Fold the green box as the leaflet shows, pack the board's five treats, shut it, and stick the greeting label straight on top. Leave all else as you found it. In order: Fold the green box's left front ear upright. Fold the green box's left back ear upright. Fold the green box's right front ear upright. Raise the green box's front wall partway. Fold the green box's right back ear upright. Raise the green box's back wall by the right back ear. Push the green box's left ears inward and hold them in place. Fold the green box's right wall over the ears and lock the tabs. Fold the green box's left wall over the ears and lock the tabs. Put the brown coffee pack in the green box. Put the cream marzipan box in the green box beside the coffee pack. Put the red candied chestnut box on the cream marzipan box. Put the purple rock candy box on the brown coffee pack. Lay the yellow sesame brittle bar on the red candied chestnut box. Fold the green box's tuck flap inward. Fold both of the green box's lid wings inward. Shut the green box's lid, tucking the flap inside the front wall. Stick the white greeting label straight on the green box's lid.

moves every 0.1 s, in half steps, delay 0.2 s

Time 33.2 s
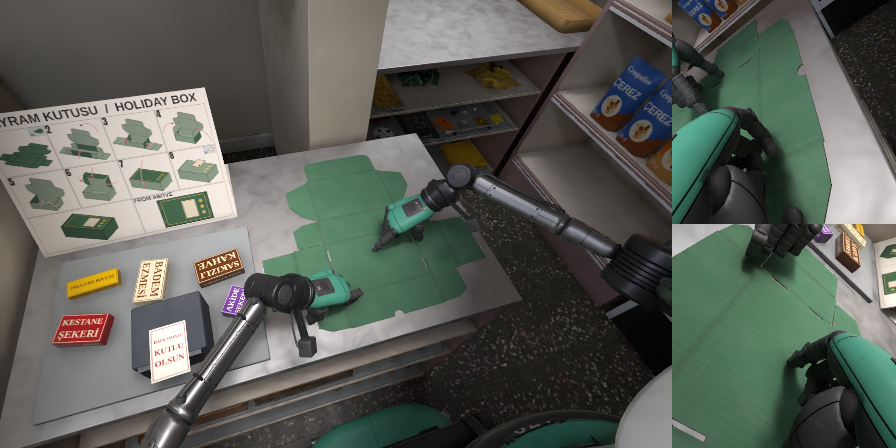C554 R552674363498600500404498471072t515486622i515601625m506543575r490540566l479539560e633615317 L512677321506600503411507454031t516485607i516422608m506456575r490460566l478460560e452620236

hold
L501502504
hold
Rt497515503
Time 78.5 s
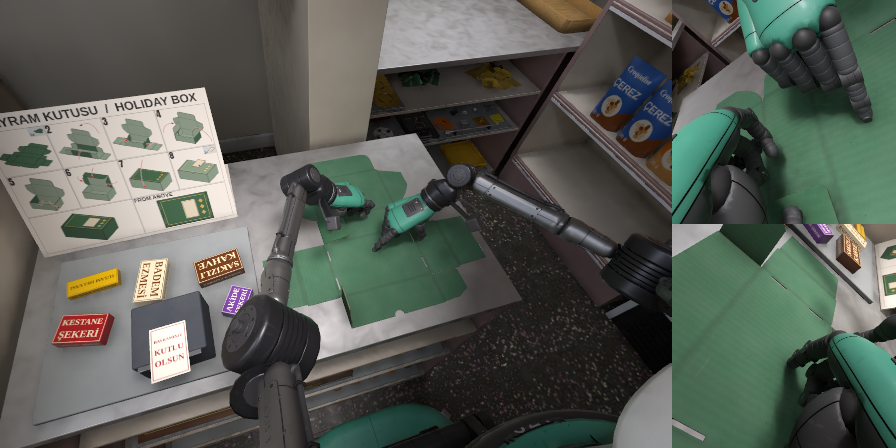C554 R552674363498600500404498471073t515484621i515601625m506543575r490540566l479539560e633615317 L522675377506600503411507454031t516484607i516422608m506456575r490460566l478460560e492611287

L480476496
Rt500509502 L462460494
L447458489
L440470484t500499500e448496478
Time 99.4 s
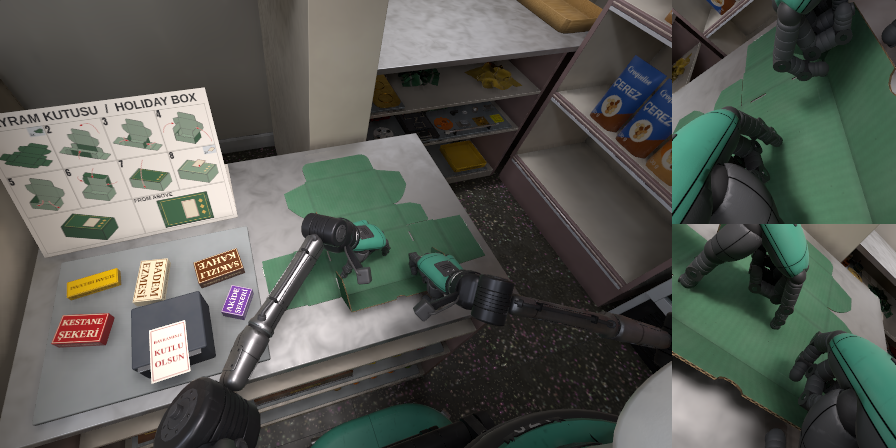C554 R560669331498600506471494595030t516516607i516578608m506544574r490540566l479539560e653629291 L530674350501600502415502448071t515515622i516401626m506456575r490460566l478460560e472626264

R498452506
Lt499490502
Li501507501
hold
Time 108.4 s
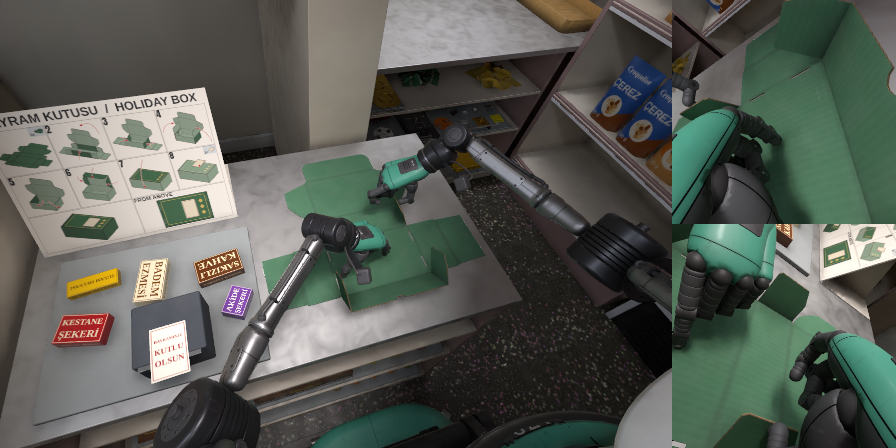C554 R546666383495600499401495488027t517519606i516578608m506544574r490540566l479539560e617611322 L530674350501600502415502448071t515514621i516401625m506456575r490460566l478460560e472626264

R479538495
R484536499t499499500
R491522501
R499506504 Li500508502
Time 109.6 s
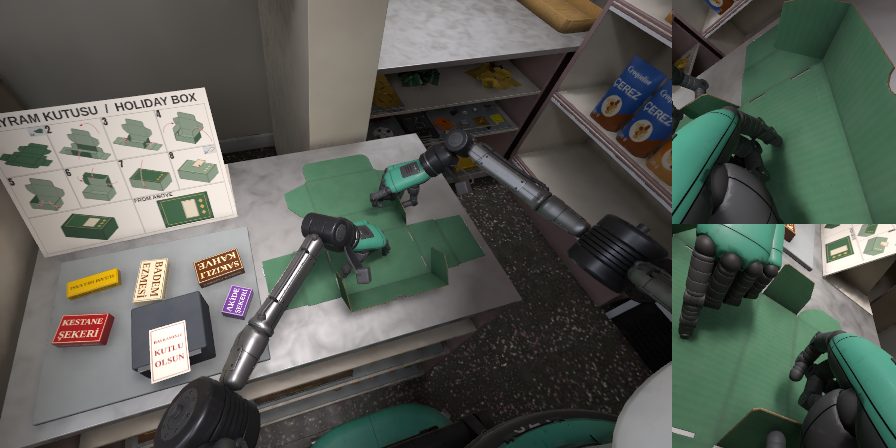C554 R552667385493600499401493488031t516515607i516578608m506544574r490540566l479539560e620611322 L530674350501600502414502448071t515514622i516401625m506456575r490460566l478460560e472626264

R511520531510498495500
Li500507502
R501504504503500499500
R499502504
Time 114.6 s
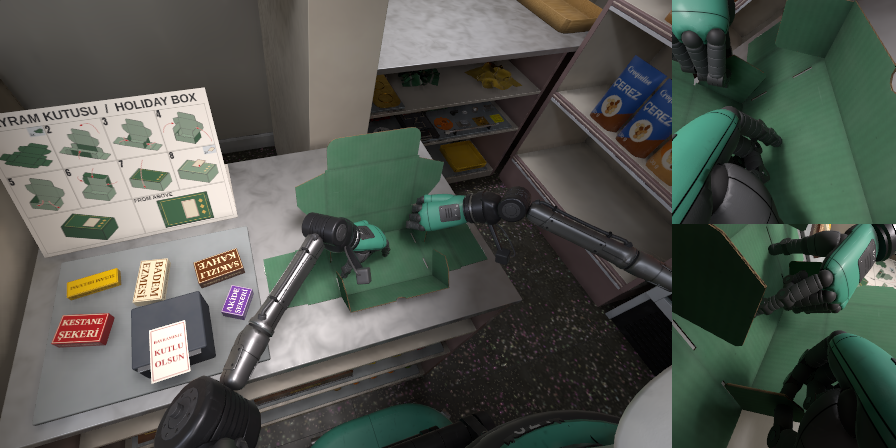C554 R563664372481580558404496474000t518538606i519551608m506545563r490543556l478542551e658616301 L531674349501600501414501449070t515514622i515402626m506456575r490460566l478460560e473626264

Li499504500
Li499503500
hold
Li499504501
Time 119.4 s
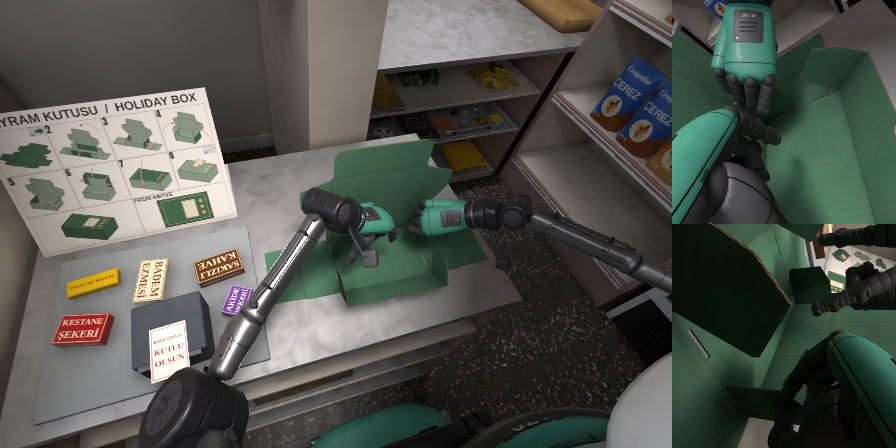C554 R564666371481579559403496474000t517538606i519551607m506545563r490543556l478542551e659616300 L531654348501600502414502449069t516511623i515397625m506456575r490460566l478460560e469622266

L478474421525522456500
L468508405531528445500
R500510500 L470516412530526447500
L480516445520516466500
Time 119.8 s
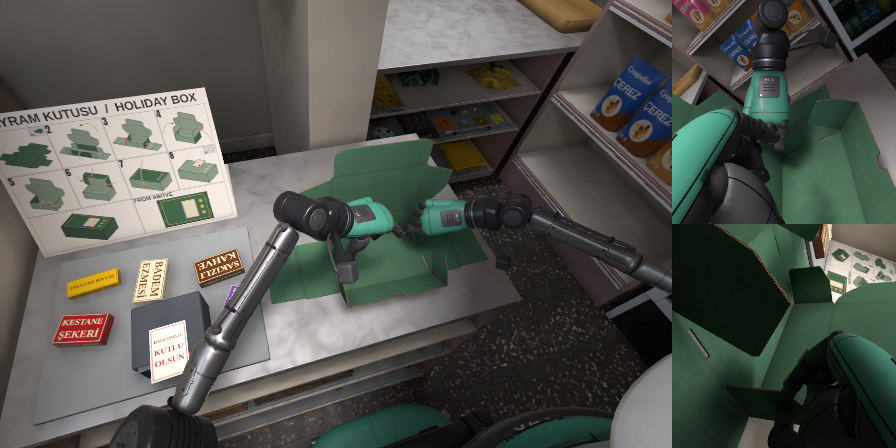C554 R564666371481579559403496474000t517538606i519551607m506545563r490543556l478542551e659616300 L529640337522597514412526460071t515512623i515396624m506456575r490460566l478460560e461622256

L494510481509506486500
L502504501
hold
R501510503 L500502500498500499500
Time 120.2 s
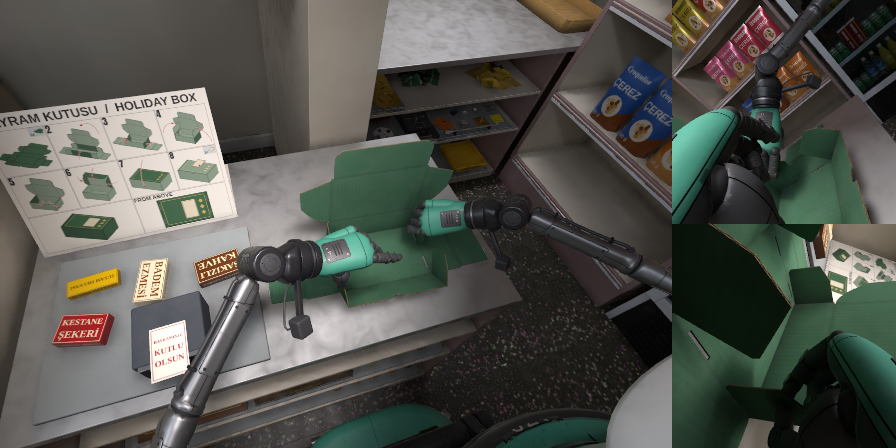C554 R563666371481579559403496474000t517538606i519551607m506545563r490543556l478542551e659616300 L527642328542588523416547473071t515512623i515396624m506456575r490460566l478460560e457626237

hold
Lt503499501i500497499
Lt526483503i502491496m500500511r500501503
Lt553453493i506475486m498479540r499495528l500501511
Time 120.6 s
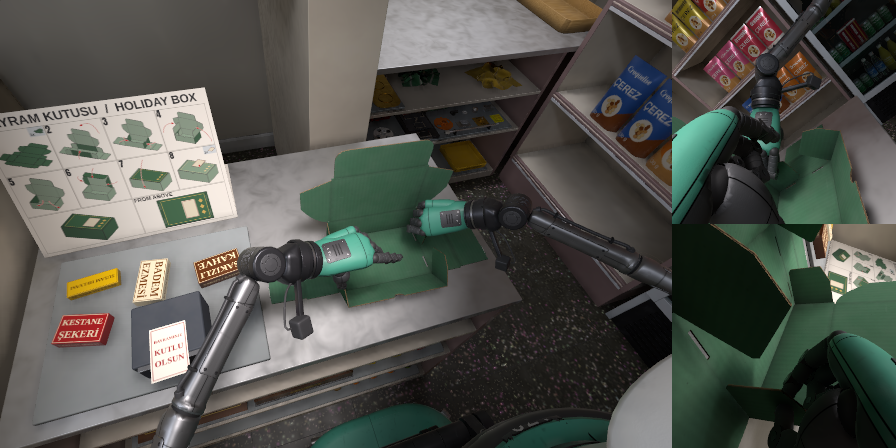C554 R563666371481579559403496474000t517538606i519551607m506545563r490543556l478542551e659616300 L527642327542588522416547473071t515512623i515396624m506456575r490460566l478460560e458626237

Lt557424474i509468479m497429548r494459553l494485537
Lt527411456i509471478m498398518r493413540l483444541
Lt489425457i506483486m500416490r490402503l480421516
Li503492492r498434478l485433490
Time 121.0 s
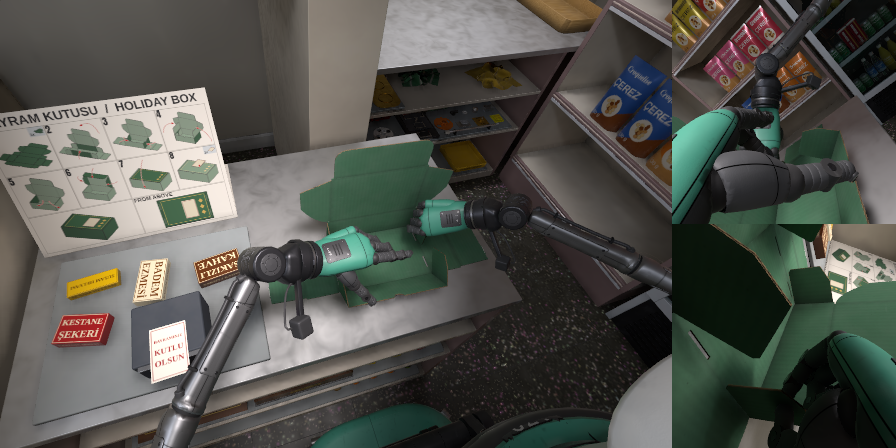C554 R563666371481579559403496474000t517538606i519551607m506545563r490543556l478542551e659616300 L527642327542588522416547473048t576456609i522371611m503415626r487442611l478456586e458626237

Lt485484492i501496495m501487490l496471486
Lt492495498m501494495r502493492l501492493
L499516504i501497496m500495496l501497497
Rt502511494i503487490 L497552508498502499500t496498500l501496496
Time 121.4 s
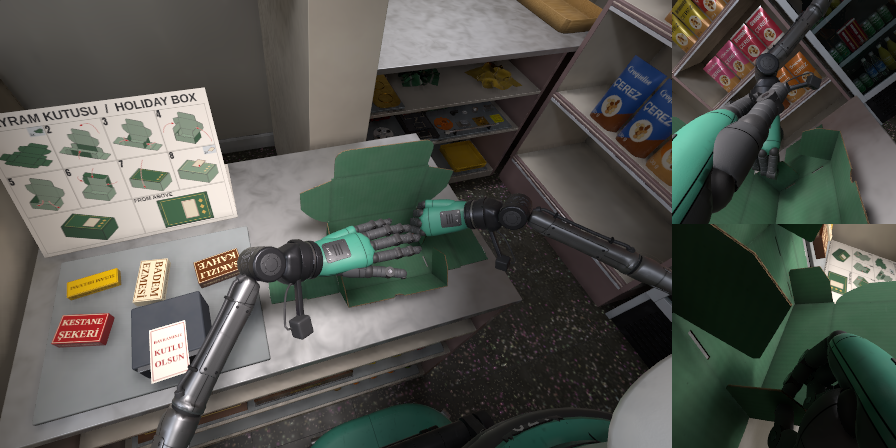C554 R563666371481579559403496474000t517538606i519551607m506545563r490543556l478542551e659616300 L527642327542588522416547473028t559398575i526360600m504350606r482357599l459381590e458626237

L497584509t498499500r500499500l500498497
L496598511500504500500i500499499m500499498l500498497
L496594511m500498498
L497582509500502500500l500498498
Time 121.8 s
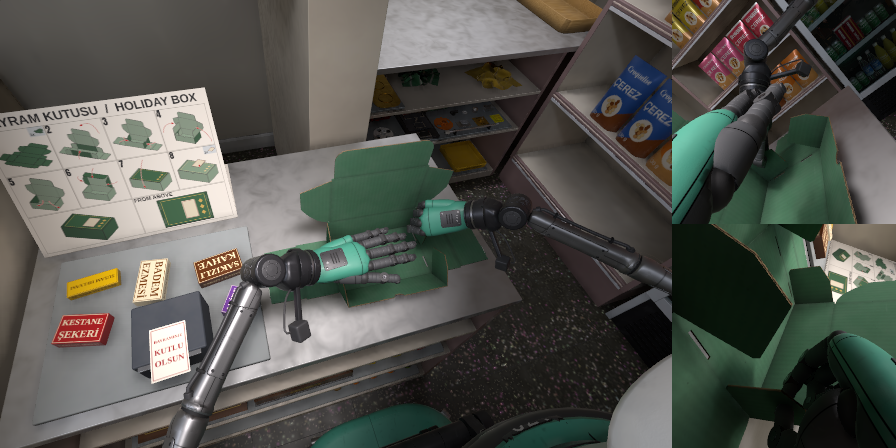C554 R563666371481579559403496474000t517537605i519550607m506545563r490543556l478542551e659616300 L526654328543588521416547474030t556396575i527357597m504346602r482355597l460378587e460629236

L498564506
L499546502t501501500l500498498
L499528502m500501501l499498498
Lt501500500
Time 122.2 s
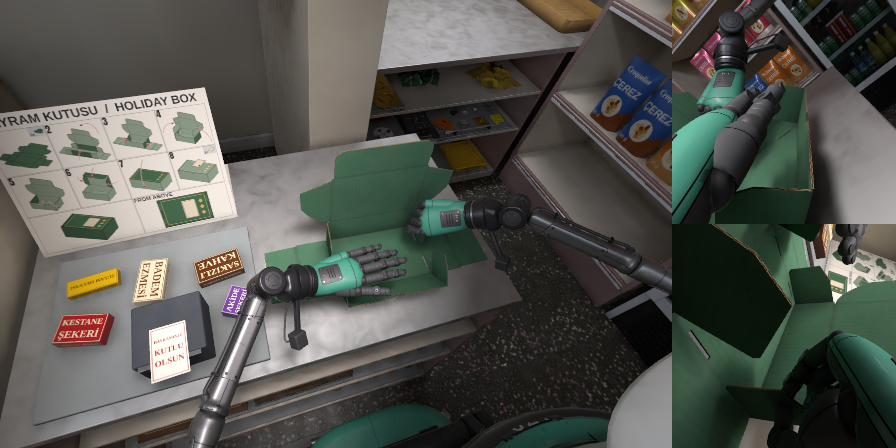C554 R563666371481579559403496474000t517537605i519550607m506545563r490543556l478542551e659616300 L526670330543588520416548475031t555396574i527356597m504345600r482355598l460377585e466634236

L501504503
Lm500501501
hold
Lt499500500
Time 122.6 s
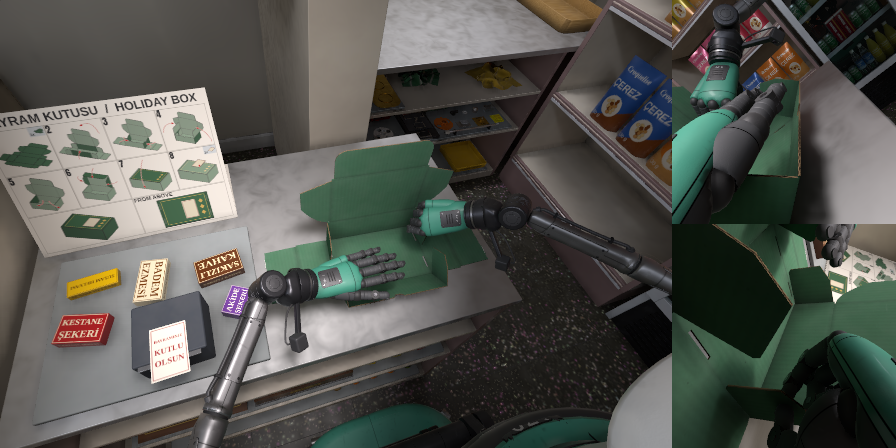C554 R563666371481579559403496474000t517537605i519550607m506545563r490543556l478542551e659616300 L526672330543588520416547475030t556396574i527356597m504346602r482355598l460377585e466634236

hold
L499502502
L499508502
L500510500
L500512500
L499510502
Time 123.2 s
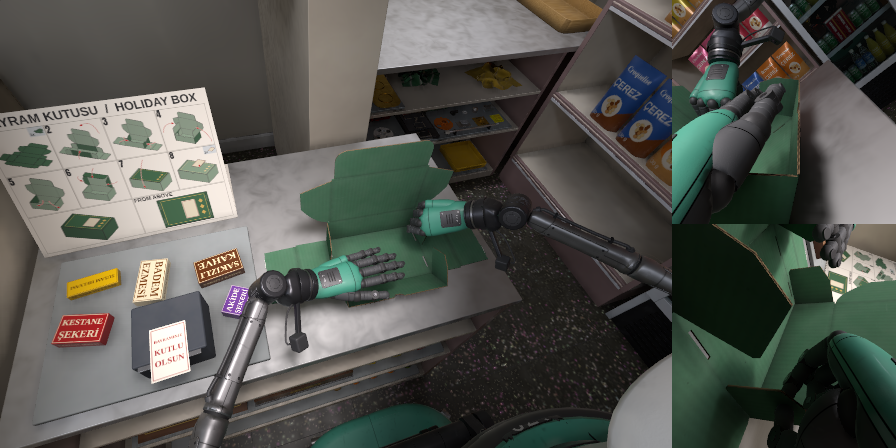C554 R563666371481579559403496474000t517537605i519550607m506545563r490543556l478542551e659616300 L526672330543588521416547475030t555396574i527356597m504347602r482355598l460377585e467634237

L499512502
L500512500
L499500502
Lt501500500
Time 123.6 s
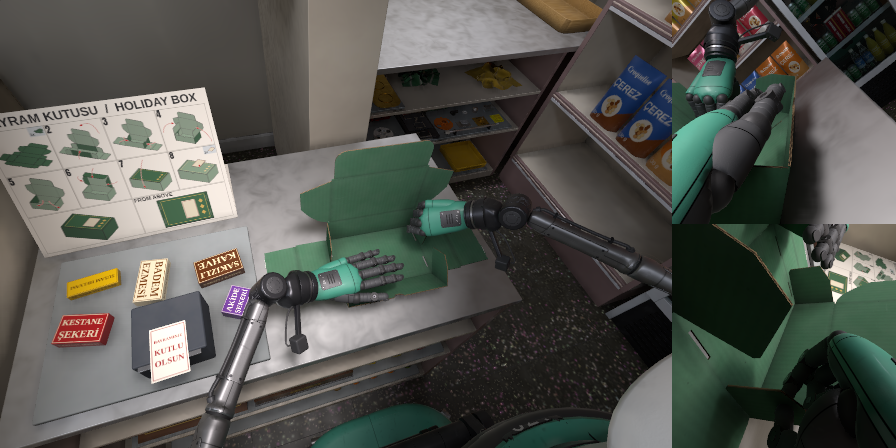C554 R563666371481579559403496474000t517537605i519550607m506545563r490543556l478542551e659616300 L526675330543588521416547475030t555396574i527356597m504347602r482355598l460377585e467635237

hold
hold
Lt499500500
hold
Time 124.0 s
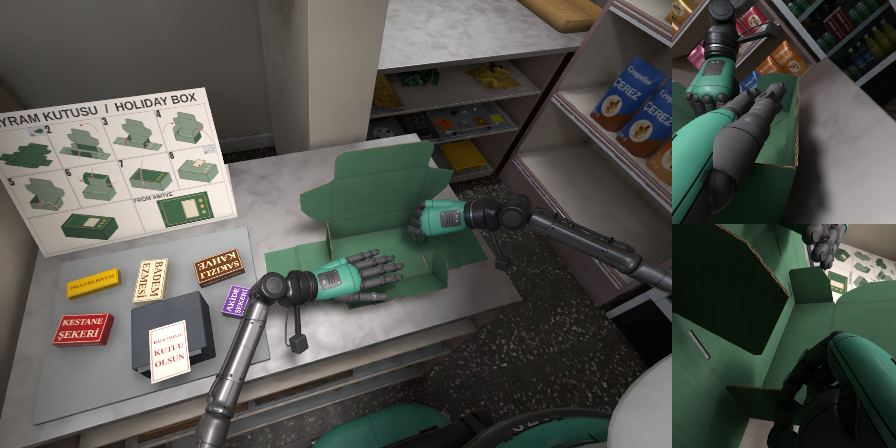C554 R563666371481579559403496474000t517537605i520550607m506545563r490543556l478542551e659616300 L526674330543588521416547475030t556396574i527356597m504347602r482355598l460377585e467635237

hold
L502502501
L503506503
Rt503511495 L502508507
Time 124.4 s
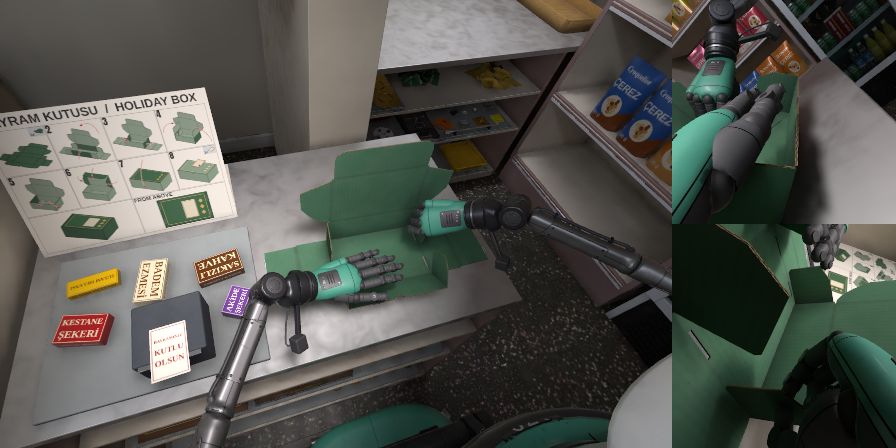C554 R563666371481579559403496474000t517537605i520550607m506545563r490543556l478542551e659616300 L526674330543588521416547475030t555396574i527356597m504347602r482355598l460377585e467635237

L498506512t501500500
L496506518t502500500
L494506523t501500500
L493506527t498499500
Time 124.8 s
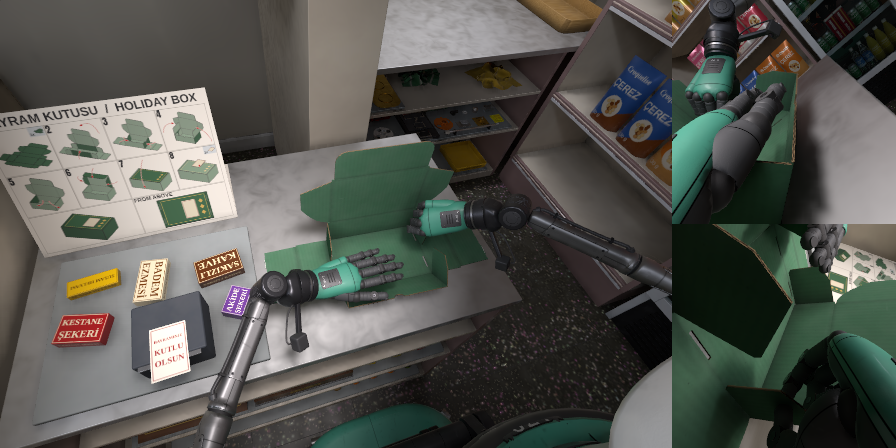C554 R564666371482579559403497474000t518537606i520550607m506545563r490543556l478542551e659616300 L526675331543588521415547475030t557397574i527356597m504347602r482355598l460377585e468635238

R500508500 L492504529
L492506531t497499500
L492508531
R499510502 L491510533t499500500
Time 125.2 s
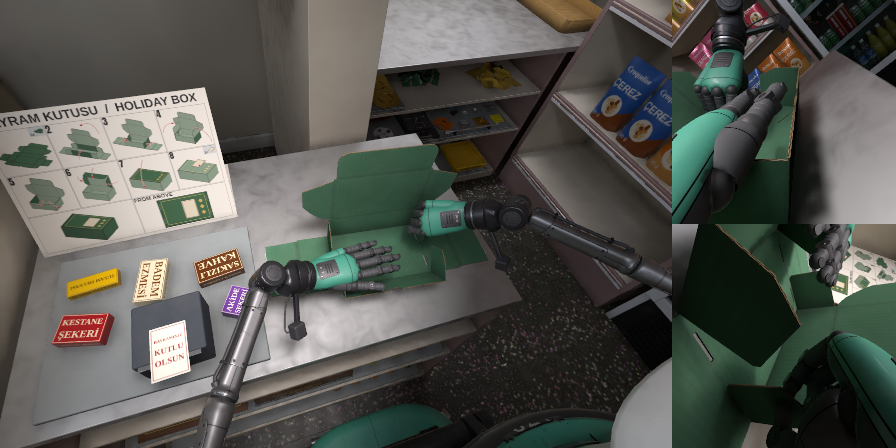C554 R564666371482579559403497474000t518537606i520550607m506545563r490543556l478542551e659616300 L524674336543588521415547475030t557396574i527356597m504347602r482355598l460377585e469635242

L491510533
L492510531
L492508531501502498500t499500500
L494506530
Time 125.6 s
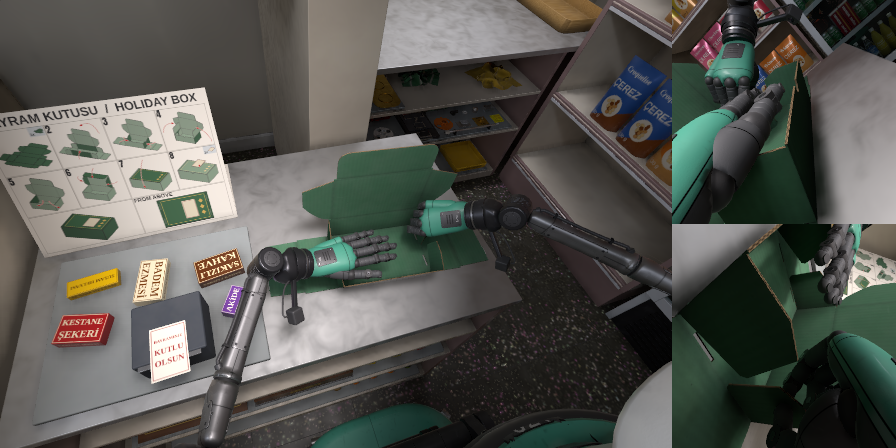C554 R564666371482579559403497474000t518537606i520550607m506545563r490543556l478542551e659616300 L523673342542588520415546475029t555396574i527356597m504347602r482355598l460377585e470634248

L494506530t500500501
R500510500 L495504522t501500500
Lt501500500
hold
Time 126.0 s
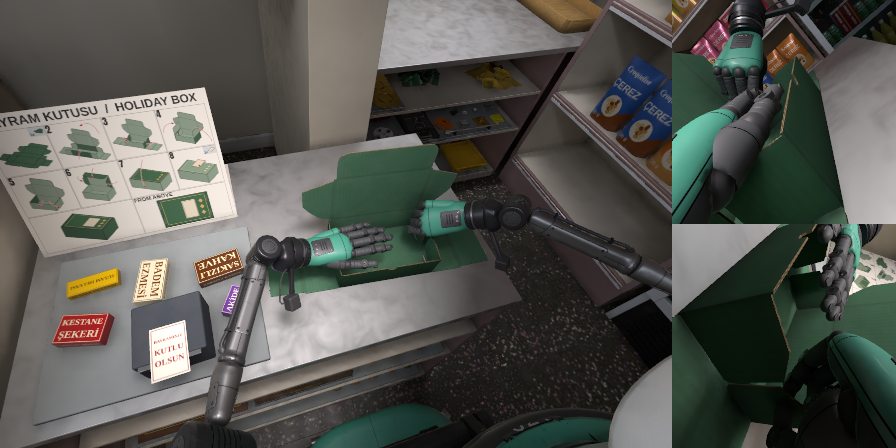C554 R564666371482579559403497474000t518537606i520550607m506545563r490543556l478542551e659616300 L522674348543588520415547475029t554396575i527356597m504347602r482355598l460377585e472633253

L499502502
hold
L500502500496500499500
L501504498489500496500
L501504496481500494500
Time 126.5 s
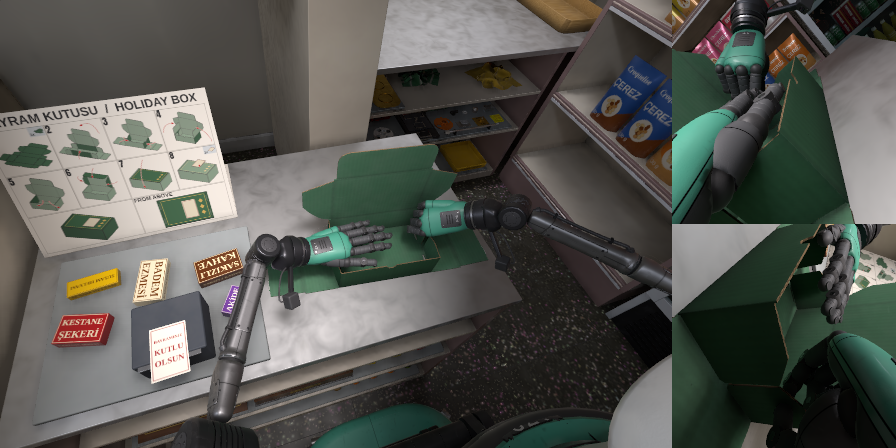C554 R564666371482579559403497474000t518537606i520550607m506545563r490543556l478542551e659616300 L521674348543588520415547475029t555396574i527356597m504347602r482355598l460377585e473632254

L502506494475500494500
L503506491471500492500
L504504489471502492500t501500500
L503504492478502495500
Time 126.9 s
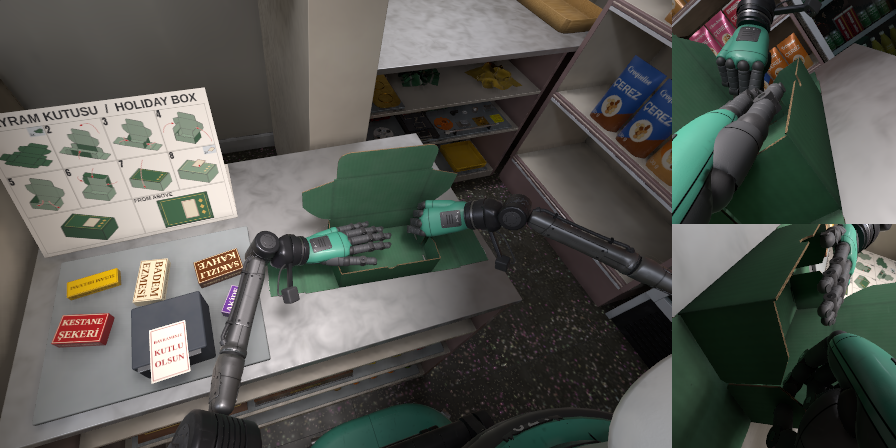C554 R564666371482579559403497475000t518537606i520550607m506545563r490543556l478542551e659616300 L522674346546588508417546468029t555396574i527356597m504347602r482355598l460377585e474632256

L501502498489500496500t500500501
hold
hold
Lt496499500
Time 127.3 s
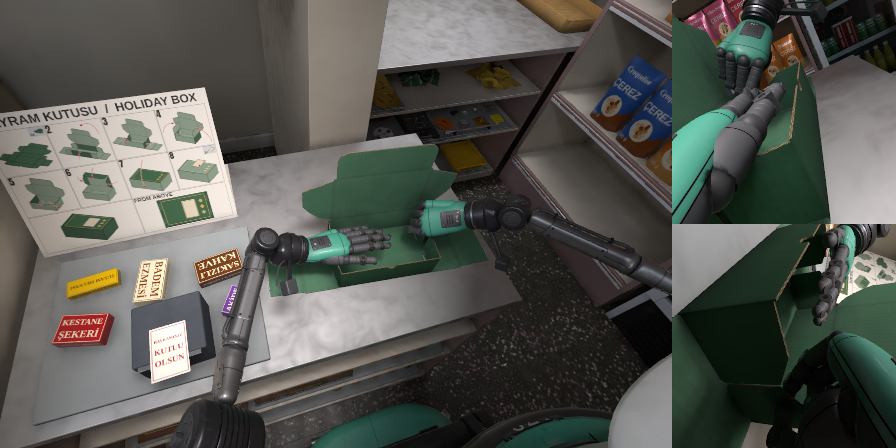C554 R564666371482579559403497474000t518537606i520550607m506545563r490543556l478542551e659616300 L522675344549587497419545463030t557396574i527356597m504347602r482355598l460377585e474630259

L499504502t495498500
L499510502t501500500
L499514502t501500500
L500518500
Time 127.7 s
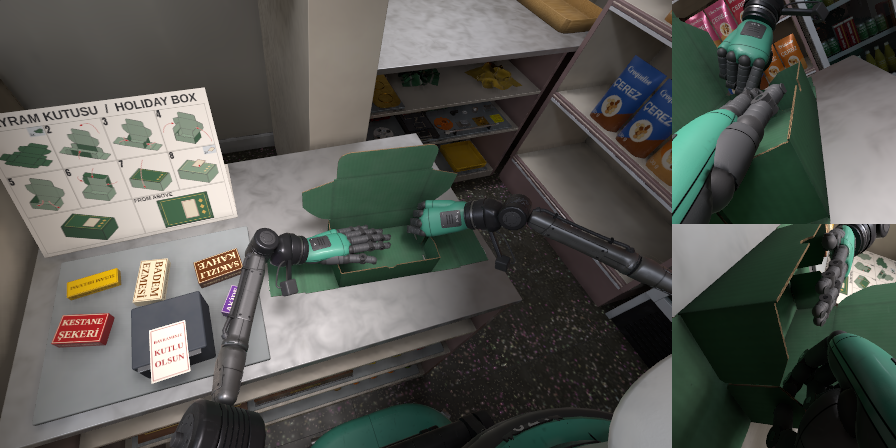C554 R564666371482579559403497474000t518537606i520550607m506545563r490543556l478542551e659616300 L522675344550587497419545463029t554396575i527356597m504347602r482355598l460377585e474631259

L501524498t499500500
L501528498t499500500
L501530496t501501500
hold
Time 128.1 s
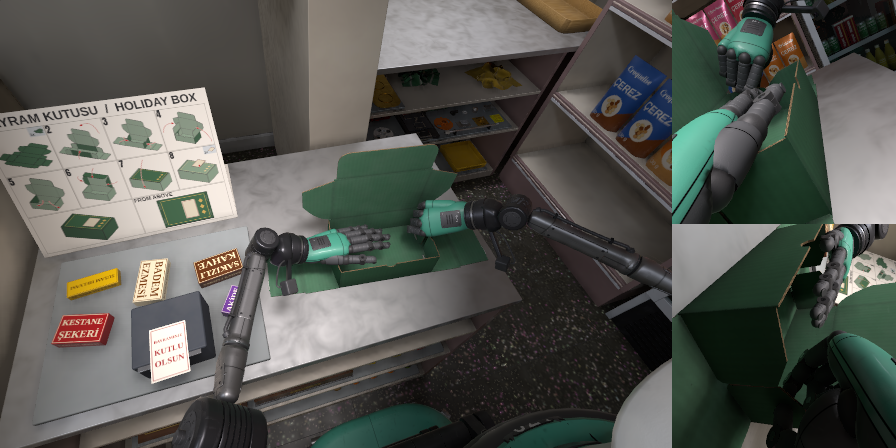C554 R564666371482579559403497474000t518537606i520550607m506545563r490543556l478542551e659616300 L522675345549587497419545463029t554396575i527356597m504347602r482355598l460377585e475630260

Lt502501500
Lt500500499
Lt501500500
Rt501507497i501492495 L503530492
Rt500501500i500499500 L503534492
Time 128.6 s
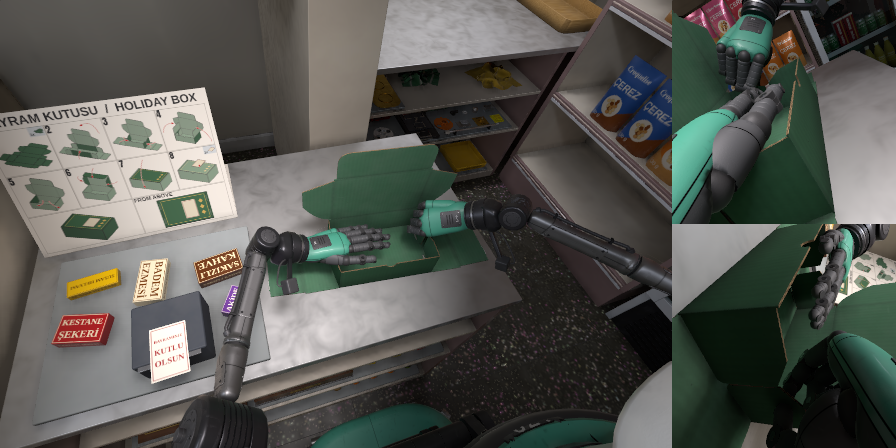C554 R564666371482579559403497475000t518537606i520550607m506545563r490543556l478542551e659616300 L522676345548588497418544463030t554396574i527356597m504347602r482355598l460377585e475630260

Rt500499500i500501500 L503536492t502501500
Rt501498500i499502500 L501536492t503501500
Rt500497500i499502500 L501538492
Rt500496501i499503500
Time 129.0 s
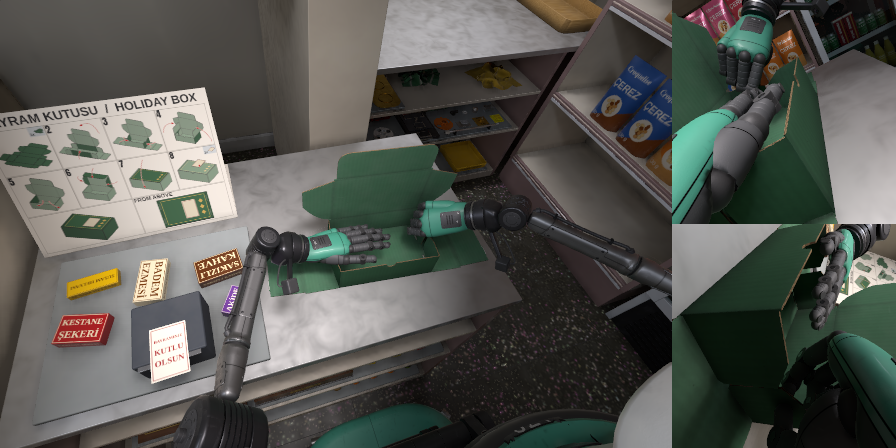C554 R564667371482579559403497474000t517537606i520551607m506545563r490543556l478542551e659616300 L522676346548588498418544463029t554396574i527356597m504347602r482355598l460377585e475630260

Rt500492501i499511500m500499504r500499502l500499501 Lt502501501
Rt499488501i498515500m500497504r500498506l501498505
Rt498485502i498516500m500499507r500499504l500498504 Lt502501501
Rt497486504i497517500m500500504r500497504l501498506 Lt500501501
